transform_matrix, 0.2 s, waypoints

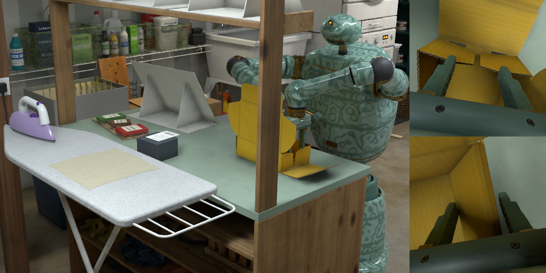R 572 -89 859, 44 -14 -89, -4 -99 13, 58. L 563 130 904, -2 -1 -100, 100 -3 -2, 60. Base. Camera 2171 1442 1614, -63 -71 -31, -75 66 0
right matrix: 0.896 -0.037 0.443 0.572 0.026 -0.990 -0.137 -0.089 0.444 0.134 -0.886 0.859; gripper: 0.058
left matrix: 0.031 0.999 -0.022 0.563 0.999 -0.031 -0.008 0.130 -0.008 -0.021 -1.000 0.904; gripper: 0.060
base: 0.000 0.000 0.000

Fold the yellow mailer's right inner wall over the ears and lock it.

right matrix: 0.894 -0.036 0.446 0.573 0.025 -0.991 -0.129 -0.089 0.447 0.126 -0.886 0.859; gripper: 0.048
left matrix: 0.036 0.999 -0.032 0.564 0.999 -0.037 -0.011 0.130 -0.012 -0.031 -0.999 0.898; gripper: 0.061
base: 0.000 0.000 -0.001
